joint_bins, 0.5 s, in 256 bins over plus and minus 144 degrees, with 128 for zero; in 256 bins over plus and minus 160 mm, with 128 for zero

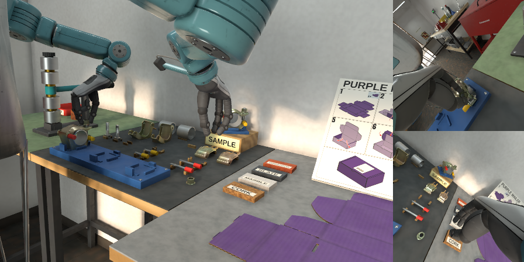R joints 60 42 -77 103 31 -69 67, 518 -179 145, 0 1 -100, 100 0 0, 17, tips 15 31 124, 21 63 125, 4 63 125. L joints 65 28 -81 65 89 -108 -147, 416 236 98, 0 0 -100, 99 -10 0, 4, tips 15 -32 124, 16 -59 126, 6 -45 62. Torso joints 399. Base. Camera -48 -671 335, 70 67 -25, 70 -71 6

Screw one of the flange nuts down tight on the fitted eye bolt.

128 128 128 128 128 128 128 46 128 128 128 128 128 128 128 128 128 127 130 131 127 132 130 137 20 127 143 132 125 113 133 128 128 128 128 128 128 128
